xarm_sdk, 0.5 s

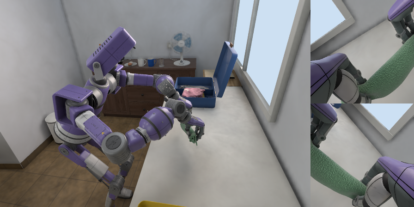R 616 -85 97, -1 -1 -100, 86 51 -1, 12, tips 18 27 125, 20 54 126, 3 52 127, -13 48 122. L 559 62 97, -1 -1 -100, -98 -21 1, 10, tips 14 -25 126, 24 -49 125, 2 -50 127, -13 -49 123. Base. Camera 631 -801 690, -24 84 -49, 97 23 -7
right.set_servo_cartesian([616.0, -85.0, 96.5, -179.3, 0.4, 120.4])
right.set_gripper_position(104)
right.move_thumb(17.8, 26.6, 125.3)
right.move_index(20.2, 54.4, 126.2)
right.move_middle(2.9, 52.2, 126.9)
right.move_ring(-12.9, 47.8, 121.7)
left.set_servo_cartesian([559.0, 62.4, 97.0, 179.5, -0.5, -78.1])
left.set_gripper_position(87)
left.move_thumb(14.1, -24.8, 125.9)
left.move_index(24.2, -49.0, 125.2)
left.move_middle(1.9, -50.2, 126.5)
left.move_ring(-13.3, -49.3, 122.9)
base.move(0.0, 0.0, 0.0)

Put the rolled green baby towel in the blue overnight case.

right.set_servo_cartesian([628.5, -82.8, 133.0, -177.7, 0.2, 135.5])
right.set_gripper_position(0)
right.move_thumb(17.3, 53.5, 117.3)
right.move_index(20.2, 38.4, 120.2)
right.move_middle(4.3, 43.1, 122.5)
right.move_ring(-12.6, 46.8, 121.2)
left.set_servo_cartesian([535.3, 44.6, 133.5, 178.2, -0.4, -63.2])
left.set_gripper_position(2)
left.move_thumb(17.4, -57.0, 115.9)
left.move_index(19.6, -37.0, 120.3)
left.move_middle(4.3, -40.4, 121.6)
left.move_ring(-12.6, -47.4, 121.8)
base.move(-0.1, 0.0, 0.0)
